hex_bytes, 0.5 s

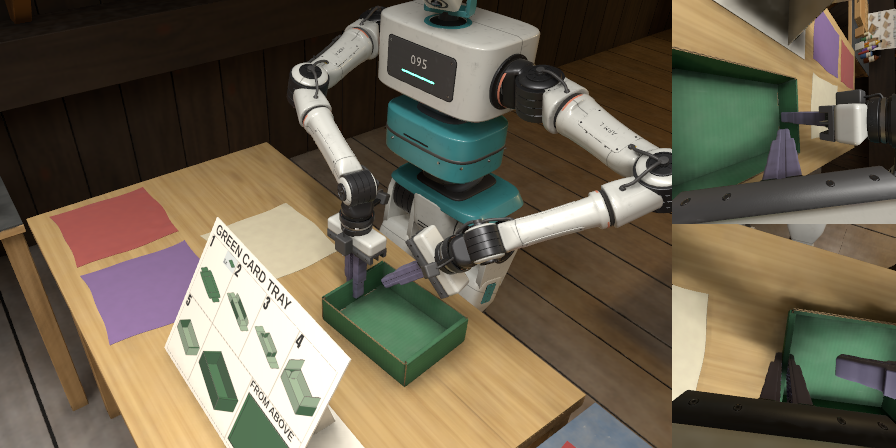R 40 884 966, 0 100 0, 66 0 -75, 9. L 110 827 930, -57 71 43, -54 -71 46, 0. Base. Camera 920, 0 59 81, 100 0 0

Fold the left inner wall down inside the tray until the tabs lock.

800800800800800800FFF744890881735872784FFA800800800
